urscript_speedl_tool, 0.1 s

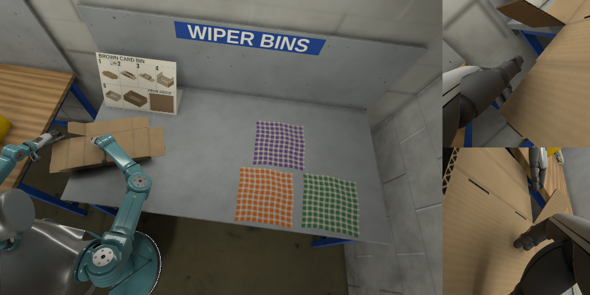R -558 1141 556, 7 97 25, -93 -3 36, 96, tips 15 -13 123, 21 97 126, 4 106 125. L -843 1188 584, 13 98 17, -22 19 -96, 0, tips 64 -96 80, 23 -80 105, 5 -84 111. Base. Camera 1978, 4 90 44, 100 -5 0

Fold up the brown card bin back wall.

speedl(in_tool([0.000, 0.000, 0.000, 0.00, 0.00, 0.00]), a=5) # right
rq_move(1) # right
set_thumb([0.000, 0.000, 0.000]) # right
set_index([0.000, 0.000, 0.000]) # right
set_middle([0.000, 0.000, 0.000]) # right
speedl(in_tool([-0.006, -0.154, -0.064, -0.13, -0.08, 0.02]), a=5) # left
rq_move(255) # left
set_thumb([0.000, 0.000, 0.000]) # left
set_index([0.000, 0.000, 0.000]) # left
set_middle([0.000, 0.000, 0.000]) # left
set_base([0.000, 0.000, 0.00])
